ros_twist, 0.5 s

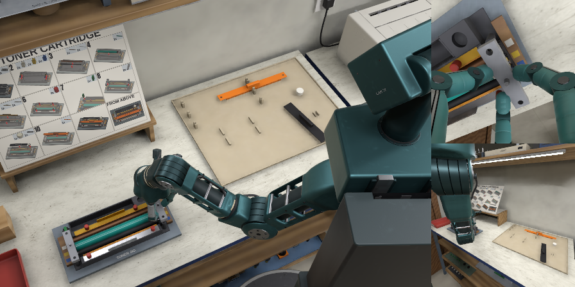R 201 443 85, 1 -2 -100, -57 -82 1, 28, tips 0 -22 151, 18 11 152, -22 13 150. Base. Camera -452 328 1252, 59 -4 -80, -3 -100 3

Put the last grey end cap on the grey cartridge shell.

twist: {linear: {x: -0.001, y: 0.001, z: -0.014}, angular: {x: 0.03, y: -0.04, z: 0.07}}
gripper: {position: 0.013}
thumb: {thumb_x: 0.000, thumb_y: 0.000, thumb_z: 0.000}
index: {index_x: 0.000, index_y: 0.000, index_z: 0.000}
middle: {middle_x: 0.000, middle_y: 0.000, middle_z: 0.000}
cmd_vel: {linear: {x: 0.000, y: 0.000}, angular: {z: 0.000}}
